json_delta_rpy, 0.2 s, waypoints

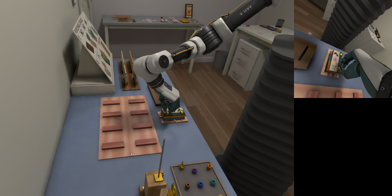R 312 -433 828, 0 0 -100, -50 87 0, 5, tips 15 37 125, 24 57 125, 6 57 125, -10 40 66, -21 39 59. Base. Camera 892 -176 1310, -70 -44 -57, -56 82 5

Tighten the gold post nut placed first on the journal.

{"arm": {"position": {"x": 0.3, "y": -0.4, "z": -2.8}, "rotation": {"roll": -0.2, "pitch": 0.1, "yaw": -0.2}, "thumb": {"thumb_x": -0.1, "thumb_y": 0.0, "thumb_z": 0.0}, "index": {"index_x": 0.0, "index_y": 0.1, "index_z": 0.0}, "middle": {"middle_x": 0.0, "middle_y": -0.2, "middle_z": -0.1}, "ring": {"ring_x": -0.1, "ring_y": 0.1, "ring_z": 0.5}, "little": {"little_x": 0.2, "little_y": 0.0, "little_z": 0.0}}, "base": {"forward": -0.1, "left": 0.0, "turn_left": 0.0}}
